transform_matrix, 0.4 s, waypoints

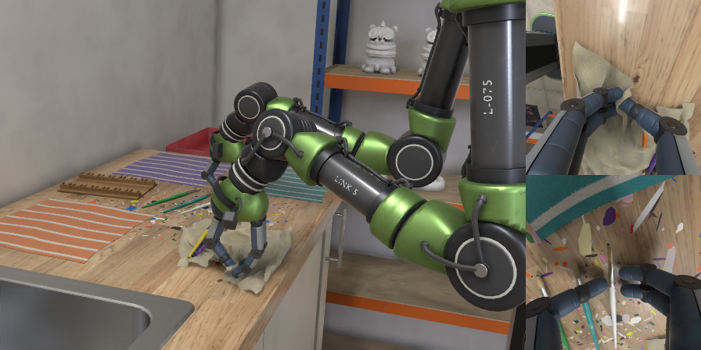R 537 -264 913, -1 1 -100, -96 29 1, 13, tips 0 -15 129, 12 15 131, -12 15 131. L 376 96 925, -2 -8 -100, 100 6 -3, 0, tips 0 14 143, 12 3 144, -12 4 145. Base. Camera 86 950 1330, 28 -92 -27, -95 -30 5
right matrix: -0.287 -0.958 -0.013 0.537 -0.958 0.287 0.006 -0.264 -0.002 0.014 -1.000 0.913; gripper: 0.013; thumb: 0.000 -0.015 0.129; index: 0.012 0.015 0.131; middle: -0.012 0.015 0.131
left matrix: -0.060 0.998 -0.022 0.376 0.995 0.059 -0.078 0.096 -0.077 -0.026 -0.997 0.925; gripper: 0.000; thumb: 0.000 0.014 0.143; index: 0.012 0.003 0.144; middle: -0.012 0.004 0.145
base: 0.000 0.000 0.000

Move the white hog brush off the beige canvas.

right matrix: -0.287 -0.958 -0.008 0.536 -0.958 0.287 0.003 -0.264 0.000 0.008 -1.000 0.922; gripper: 0.015; thumb: 0.000 -0.017 0.129; middle: -0.012 0.016 0.131
left matrix: -0.060 0.998 -0.023 0.376 0.995 0.058 -0.080 0.096 -0.078 -0.027 -0.997 0.924; thumb: 0.000 -0.003 0.135; index: 0.012 0.015 0.138; middle: -0.012 0.017 0.137
